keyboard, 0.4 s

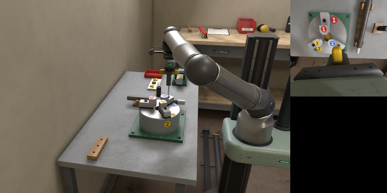R 112 460 1107, -2 100 0, 8 0 100, 17. Base. Camera 677, 0 44 90, 100 0 0

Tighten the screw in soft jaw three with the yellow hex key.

> e8 x17
